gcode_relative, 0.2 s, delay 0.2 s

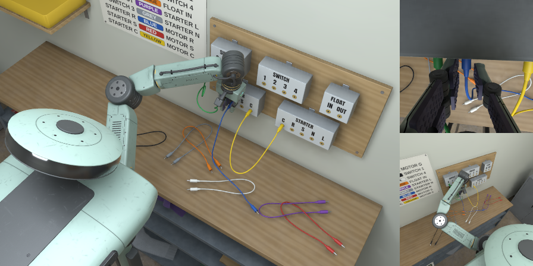R 739 -62 256, 18 14 -97, 1 -99 -14, 19. Base. Camera -202 -593 1410, 52 37 -77, 56 -83 -1

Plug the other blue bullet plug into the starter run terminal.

G91 G1 X-8.2 Y-6.4 Z13.7 A-1.2 B-0.4 C0.0 S18.9
